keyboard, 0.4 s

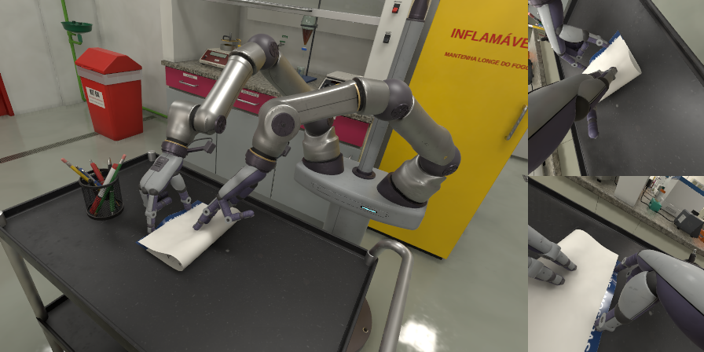R -182 477 565, 15 98 -8, -57 2 -82, 64, tips 20 -6 137, 28 114 137, 5 36 99, -11 31 88. L 12 437 491, 27 86 -44, 90 -39 -21, 34, tips 61 -114 82, 34 -159 105, 5 -170 111, -10 -25 88. Camera 1340, 6 51 86, 99 -11 0

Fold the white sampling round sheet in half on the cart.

R> a2 r14 w2 x2
